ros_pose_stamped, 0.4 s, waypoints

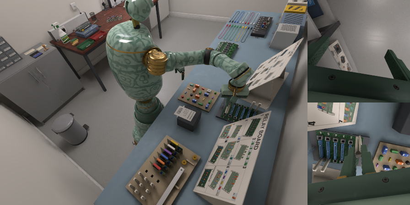R 312 -545 1024, 0 0 -100, -81 59 0, 11. L 398 105 706, 0 0 -100, 0 100 0, 110. Base. Camera -166 -869 1697, 16 62 -77, 89 -42 -15
right_pose: {position: {x: 0.3123, y: -0.5451, z: 1.0236}, orientation: {x: 0.454, y: -0.891, z: 0.000, w: 0.001}}
right_gripper: {position: 0.0110}
left_pose: {position: {x: 0.3981, y: 0.1049, z: 0.7060}, orientation: {x: 0.000, y: -1.000, z: 0.000, w: 0.000}}
left_gripper: {position: 0.1100}
base: {forward: 0.0000, left: 0.0000, turn_left: 0.000}

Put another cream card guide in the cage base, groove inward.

right_pose: {position: {x: 0.4657, y: -0.5338, z: 1.0003}, orientation: {x: 0.325, y: -0.946, z: 0.003, w: -0.004}}
right_gripper: {position: 0.0062}
left_pose: {position: {x: 0.3981, y: 0.1051, z: 0.7058}, orientation: {x: 0.000, y: -1.000, z: 0.000, w: 0.000}}
base: {forward: 0.0001, left: 0.0000, turn_left: 0.000}
